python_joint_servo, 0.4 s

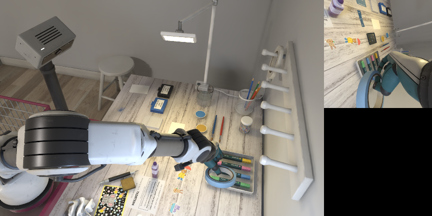R joints 22 47 52 108 141 -13 105, 871 131 138, 60 -4 -80, -26 93 -25, 2, tips 18 34 106, 21 55 108, 6 46 62, -10 43 56. Camera 837 -423 900, -21 71 -68, 96 28 -1
arm.servo_j([0.389, 0.824, 0.916, 1.883, 2.453, -0.222, 1.841])
arm.gripper.move(0.002)
arm.move_thumb(0.018, 0.034, 0.106)
arm.move_index(0.021, 0.055, 0.108)
arm.move_middle(0.006, 0.046, 0.062)
arm.move_ring(-0.010, 0.043, 0.056)

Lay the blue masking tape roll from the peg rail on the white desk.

arm.servo_j([0.467, 0.902, 0.893, 1.933, 2.451, -0.079, 2.036])
arm.gripper.move(0.000)
arm.move_thumb(0.017, 0.036, 0.105)
arm.move_index(0.021, 0.047, 0.103)
